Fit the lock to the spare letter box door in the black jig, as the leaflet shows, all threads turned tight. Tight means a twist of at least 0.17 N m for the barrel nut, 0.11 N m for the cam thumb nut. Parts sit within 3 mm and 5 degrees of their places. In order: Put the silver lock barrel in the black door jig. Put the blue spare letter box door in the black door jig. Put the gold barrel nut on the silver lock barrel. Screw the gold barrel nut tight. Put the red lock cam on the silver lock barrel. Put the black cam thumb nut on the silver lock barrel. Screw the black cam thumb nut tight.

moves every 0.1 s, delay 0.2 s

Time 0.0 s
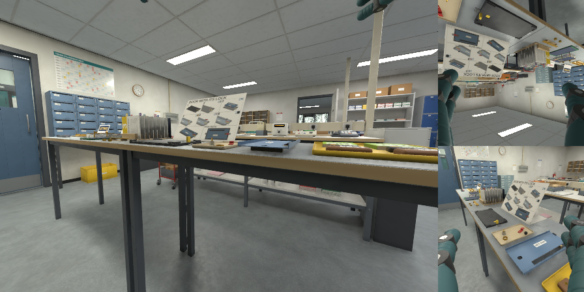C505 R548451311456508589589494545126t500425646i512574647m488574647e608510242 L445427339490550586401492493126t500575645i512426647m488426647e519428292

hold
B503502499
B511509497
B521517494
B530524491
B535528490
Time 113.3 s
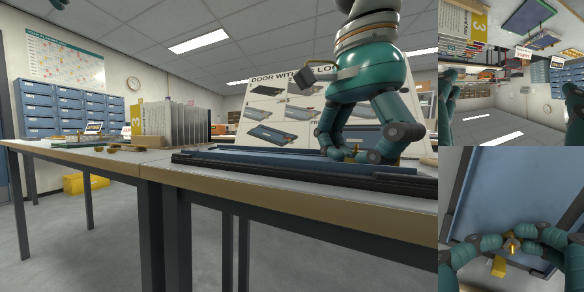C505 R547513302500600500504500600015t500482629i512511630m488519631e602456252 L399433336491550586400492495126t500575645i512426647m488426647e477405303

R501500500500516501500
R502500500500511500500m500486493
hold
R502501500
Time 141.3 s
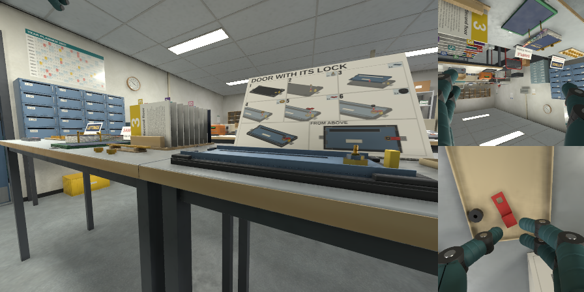C505 R601506303494600504415493553020t500481645i512518646m488518646e619460229 L399433335491550586400492495126t500575645i512426647m488426647e477405303

R500510500
R500506500
R500502500
Rt500503501i500496500m500496500
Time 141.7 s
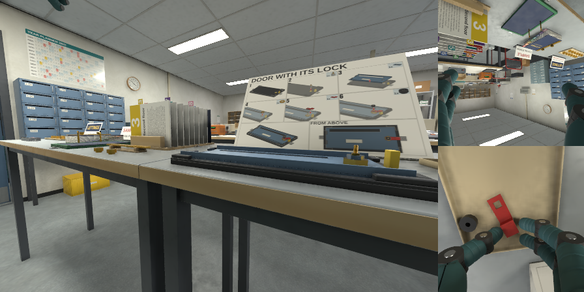C505 R601511303493600505415492552019t500481645i512518646m488518646e620462228 L399433336491550586400492495126t500575645i512426647m488426647e477405303

Rm500495500
Rt500504501i500495500
Rt500504500i500495500m500495500
Rt500499500i500501500m500495500
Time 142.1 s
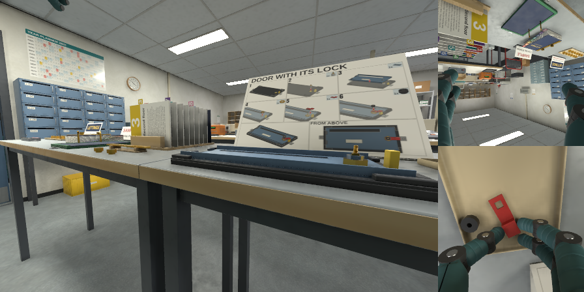C505 R601511303493600505415492552014t500484645i512516647m488515647e620462228 L399433336491550586400492495126t500575645i512426647m488426647e477405303

Rt500499500i500500499m500495500
Ri500500499m500495500
Rm500495500
Rm500495500
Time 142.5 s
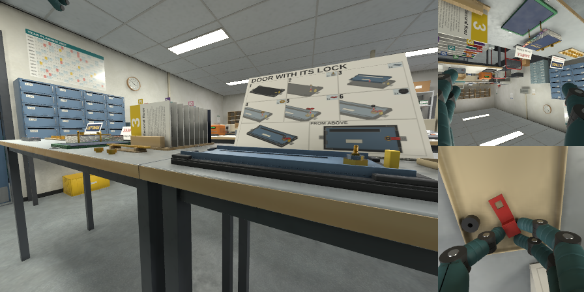C505 R601511303493600505415492552011t500484645i512516647m488510647e620462228 L399433336491550586400492495126t500575645i512426647m488426647e477405303

Rt500505498i500496499m500497498
Rt500510496i500492497m500494496
Rt500515494i500488496m500492495
hold
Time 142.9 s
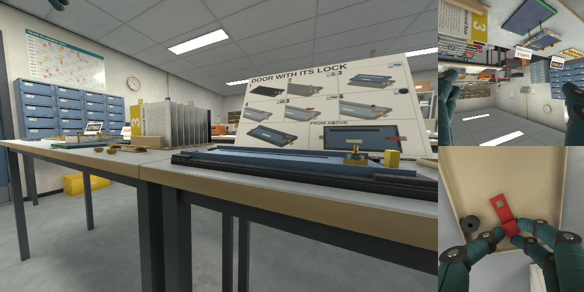C505 R601511303493600505415492552008t500485645i512515646m488505646e620462228 L399433336491550586400492495126t500575645i512426647m488426647e477405303

Ri500488495m500495498
Rt500507497i500490496m500499500
hold
hold
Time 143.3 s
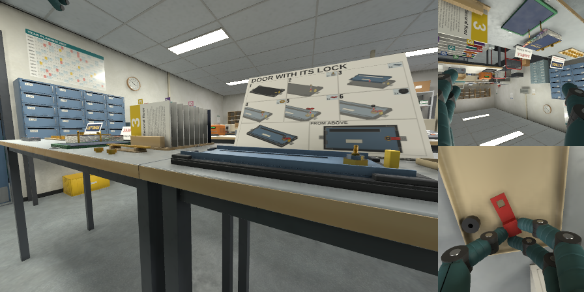C505 R601512303493600505415492552004t500488644i512515646m488503644e620463228 L399433336491550586400492495126t500575645i512426647m488426647e477405303

R500490500
R498479500500501500500
R492473498503507498500
R486472496505515497500
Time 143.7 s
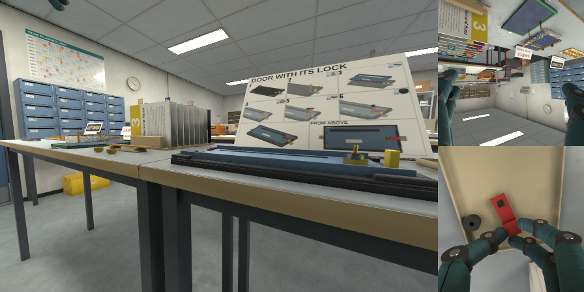C505 R601507303493600505416491553004t500488644i512516646m488503645e620461229 L399433336491550586400492495126t500575645i512426647m488426647e477405303

R482476495506523497500e500482492
R480482495506529499500
R479487495507531501500i500489496m500499500
R479490495507532502500
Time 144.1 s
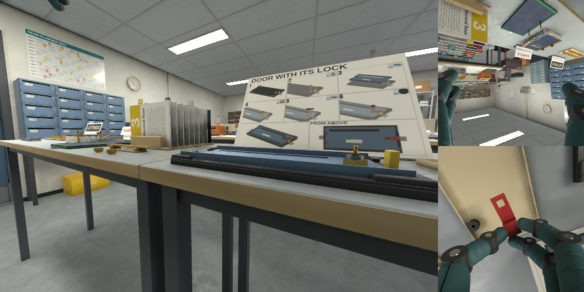C505 R595498302500599513432490572004t500488644i512516646m488503645e620456226 L399433335491550586400492494126t500575645i512426647m488426647e477405303

R479491495507533504500
R478492495506533506500
R478493495504532508500t500508497i500488495m500498499e497491501
R477494495502532509500t500510496i500486495m500497499
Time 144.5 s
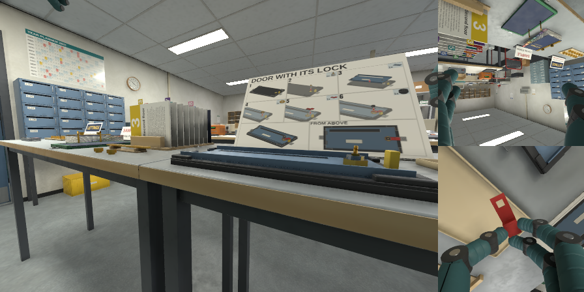C505 R586494300505597523474480594004t500488644i512516646m488504645e620452224 L399433336491550586400492494126t500575645i512426647m488426647e477405303

R477496495499533509500t500511495i500485494m500496498
R477498495497532510500
R478500496495532509500t500512495m500497499
R478501496493532508500i500485494
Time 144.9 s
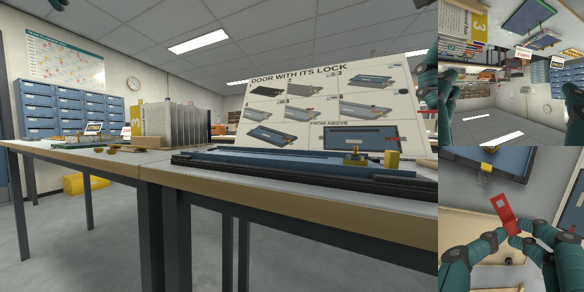C505 R574491297504598521530479593004t500488644i512515646m488503644e617448228 L399433336491550586400492494126t500575645i512426647m488426647e477405303

R478503496492531507500e487492517
R478505496492529506500
R477508496492525504500
R479513497492520502500t500509496i500486495m500499500
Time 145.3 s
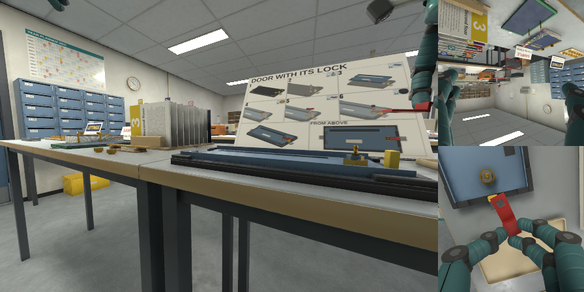C505 R566492296502599510567491574004t500488644i512515646m488503645e613446233 L399433336491550586400492494126t500575645i512426647m488426647e477405303

R486517498495512501500t500507497i500488495m500501500
R494519499498505501500
R499512499
R500504500
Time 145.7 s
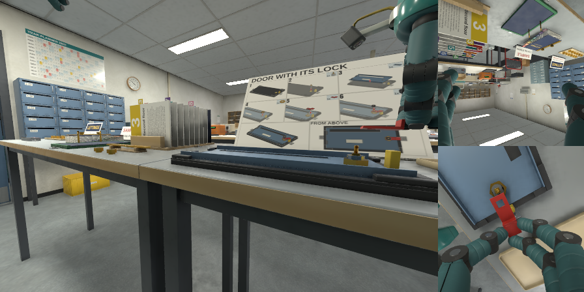C505 R558498294500600501583499556004t500488644i512515646m488504645e609446240 L399433336491550586400492494126t500575645i512426647m488426647e477405303

hold
hold
R496500502499501493500
R491500504498501487500
R489499505497501486500
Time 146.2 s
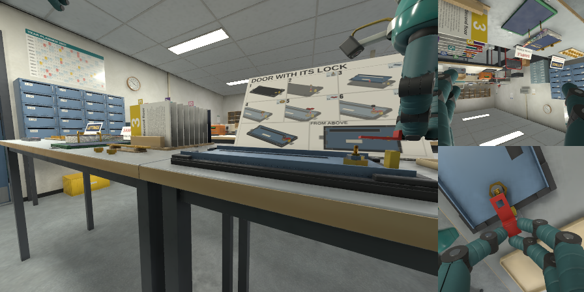C505 R558500294500600501583500555005t500487644i512515646m488504645e609448240 L399433336491550586400492495126t500575645i512426647m488426647e477405303

R491500504497501488500
R495503502498501492500
R499506501
R500507501499500498500
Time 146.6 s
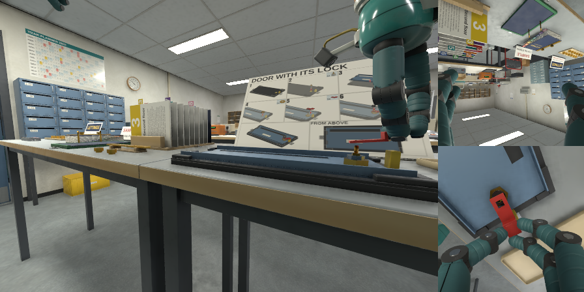C505 R555500296519598496583486554005t500487644i512515646m488504645e600444249 L399433336491550586400492494126t500575645i512426647m488426647e477405303

R500507501
R500506501
R501504500
R500502499
